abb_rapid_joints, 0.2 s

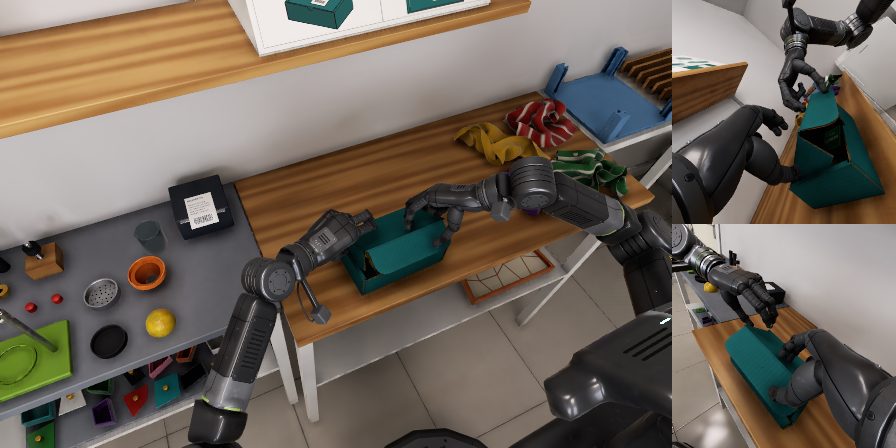R joints 80 45 -51 114 76 -70 41, 495 -77 138, -4 38 -92, 87 46 15, 48, tips 15 15 125, 24 78 126, 6 78 125, -10 40 66, -21 39 60. L joints 68 43 -49 99 112 -43 -50, 544 49 130, 32 -59 -74, -8 76 -65, 59, tips 15 -10 124, 24 -86 126, 6 -83 126, -10 -41 66, -21 -39 59. Torso joints 202. Base. Camera 135 305 833, 53 -27 -81, -44 -90 1
T_ROB_R: MoveAbsJ [79.7,44.7,-50.9,114.0,76.4,-70.4,41.2], vmax, fine, tool0;
T_ROB_R: g_MoveTo 48.4;
T_ROB_R: Set_thumb [15.5,14.8,124.7];
T_ROB_R: Set_index [23.6,78.0,125.5];
T_ROB_R: Set_middle [6.2,78.5,125.0];
T_ROB_R: Set_ring [-9.8,40.5,66.0];
T_ROB_R: Set_little [-21.0,39.3,59.6];
T_ROB_L: MoveAbsJ [68.4,42.9,-49.1,99.4,111.8,-42.6,-49.8], vmax, fine, tool0;
T_ROB_L: g_MoveTo 59.4;
T_ROB_L: Set_thumb [15.2,-10.4,124.2];
T_ROB_L: Set_index [23.7,-86.5,125.7];
T_ROB_L: Set_middle [6.3,-83.1,125.5];
T_ROB_L: Set_ring [-9.6,-40.7,65.7];
T_ROB_L: Set_little [-21.3,-39.3,59.4];
Set_torso [202.3];
Set_base [0.0,0.0,0.0];

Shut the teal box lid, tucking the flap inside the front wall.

T_ROB_R: MoveAbsJ [79.7,44.8,-50.9,114.2,76.4,-70.3,41.2], vmax, fine, tool0;
T_ROB_R: g_MoveTo 47.6;
T_ROB_R: Set_thumb [15.2,15.7,124.7];
T_ROB_R: Set_index [23.5,78.0,125.6];
T_ROB_R: Set_middle [7.0,78.4,125.5];
T_ROB_R: Set_ring [-9.8,40.5,66.1];
T_ROB_R: Set_little [-21.3,39.3,58.9];
T_ROB_L: MoveAbsJ [71.7,34.3,-46.7,81.1,121.5,-56.3,-57.4], vmax, fine, tool0;
T_ROB_L: g_MoveTo 49.4;
T_ROB_L: Set_thumb [15.4,-15.3,124.3];
T_ROB_L: Set_index [23.7,-82.5,125.7];
T_ROB_L: Set_middle [6.1,-78.2,125.2];
T_ROB_L: Set_little [-21.2,-39.4,59.5];
Set_base [-0.2,0.0,0.0];
